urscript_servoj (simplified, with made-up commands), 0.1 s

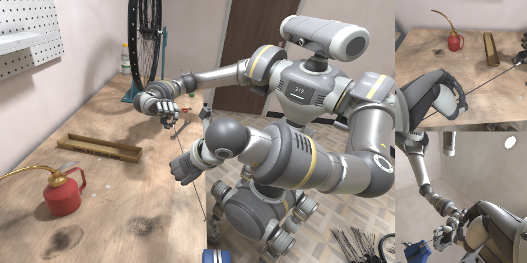R joints 59 56 -45 89 -8 59 66, 604 -170 1098, 34 88 -34, -21 43 88, 0, tips 14 30 90, 16 44 92, 6 37 57, -8 34 52, -18 33 47. L joints 95 15 -69 67 94 -80 39, 644 -54 1046, -59 -32 -74, -79 42 45, 0, tips 15 -33 90, 17 -43 92, 5 -37 57, -8 -34 51, -18 -34 47. Torso joints 223. Camera 938 215 1413, -64 -55 -54, -71 69 13
right: servoj([1.0302, 0.9796, -0.7925, 1.5518, -0.1467, 1.0303, 1.1446])
right: rq_move(255)
right: set_thumb([0.014, 0.030, 0.090])
right: set_index([0.016, 0.044, 0.092])
right: set_middle([0.006, 0.037, 0.057])
right: set_ring([-0.008, 0.034, 0.052])
right: set_little([-0.018, 0.033, 0.047])
left: servoj([1.6543, 0.2702, -1.2107, 1.1624, 1.6436, -1.3879, 0.6724])
left: rq_move(255)
left: set_thumb([0.015, -0.033, 0.090])
left: set_index([0.017, -0.043, 0.092])
left: set_middle([0.005, -0.037, 0.057])
left: set_ring([-0.008, -0.034, 0.051])
left: set_little([-0.018, -0.034, 0.047])
set_torso([0.223])

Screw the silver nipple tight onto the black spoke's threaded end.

right: servoj([0.9178, 1.0697, -0.7894, 1.7310, 0.0972, 0.6947, 1.2902])
right: set_thumb([0.015, 0.034, 0.089])
right: set_index([0.016, 0.042, 0.090])
left: servoj([1.6543, 0.2710, -1.2107, 1.1636, 1.6432, -1.3877, 0.6729])
left: set_thumb([0.015, -0.036, 0.089])
left: set_index([0.016, -0.041, 0.090])
left: set_ring([-0.008, -0.035, 0.051])
